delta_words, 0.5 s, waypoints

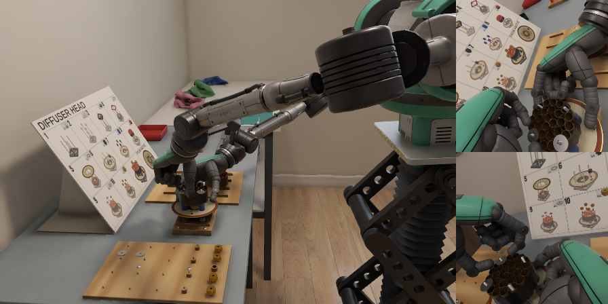R -86 417 843, -8 51 -86, -100 -1 9, 44, tips 17 7 125, 16 88 126, 6 44 72, -10 41 64, -21 39 58. L -113 389 803, 0 100 0, 57 0 -82, 12, tips 18 -28 106, 17 -66 107, 6 -43 74, -10 -41 66, -22 -39 59. Base. Camera 1296, -1 34 94, 100 2 0

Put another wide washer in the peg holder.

R down 1 tipaway 0t498500500i499500500m500500500r500500499l500500500 L right 0 tipaway 0 close 8t500495500i501507501m500500500r500500500l500500500 B500500500
